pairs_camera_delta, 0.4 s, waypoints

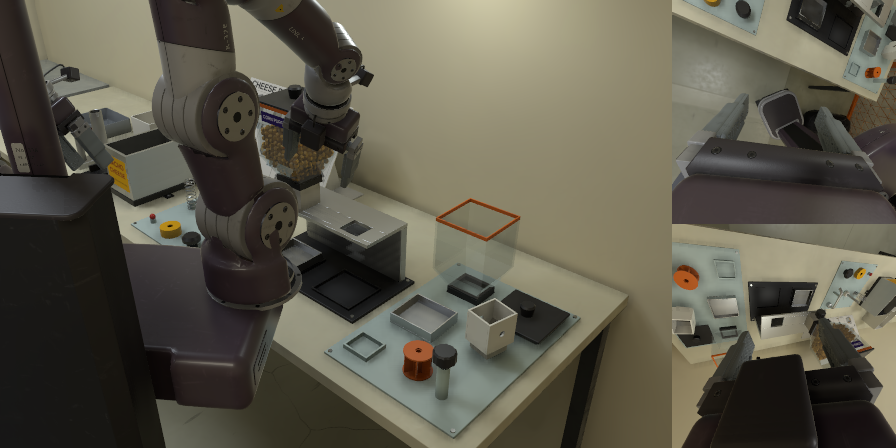R -28 -98 1029, -10 59 80, -87 -44 21, 94. L -452 -116 1157, 43 72 54, 76 4 -65, 94. Base. Camera 792, -2 -87 -49

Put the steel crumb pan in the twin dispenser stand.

R: position x=+9 y=+13 z=+4 rotation rx=+0.1 ry=-3.1 rz=-5.8 grip=-40 | L: position x=+0 y=+0 z=+0 | base forward=+0 left=+0 turn_left=+0.0
